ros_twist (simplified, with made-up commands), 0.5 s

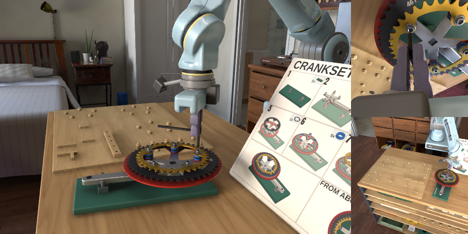R 572 184 955, -1 1 -100, 66 75 0, 4. Base. Camera 822 714 1156, -34 -89 -29, -93 35 1

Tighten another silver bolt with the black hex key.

twist: {linear: {x: 0.006, y: 0.005, z: -0.001}, angular: {x: 0.01, y: 0.01, z: 1.17}}
gripper: {position: 0.000}
cmd_vel: {linear: {x: 0.000, y: 0.000}, angular: {z: 0.000}}
